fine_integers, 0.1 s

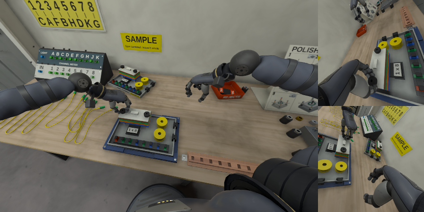R 450 -280 975, 0 0 -100, 87 50 0, 40, tips 14 19 124, 24 74 125, 6 74 125, -10 40 66, -21 39 60. L 530 66 889, 0 0 -100, -17 99 0, 22, tips 15 -28 125, 23 -65 126, 6 -66 125, -10 -43 56, -22 -42 51. Base. Head -15 48. Camera 126 -20 1331, 65 -17 -74, -26 -97 0
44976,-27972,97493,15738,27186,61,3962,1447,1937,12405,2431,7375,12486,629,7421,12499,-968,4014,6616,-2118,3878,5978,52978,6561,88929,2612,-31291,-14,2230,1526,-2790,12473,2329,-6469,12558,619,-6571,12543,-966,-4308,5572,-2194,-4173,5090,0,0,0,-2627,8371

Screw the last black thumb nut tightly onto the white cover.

44968,-28032,97484,15741,27191,64,3959,1451,1932,12406,2429,7381,12484,631,7427,12496,-971,4026,6583,-2096,3870,5980,52992,6553,88914,-3134,-31243,-20,764,1545,-4347,12059,2252,-5726,12350,581,-5844,12276,-976,-4331,5563,-2161,-4175,5085,7,0,-5,-2625,8371
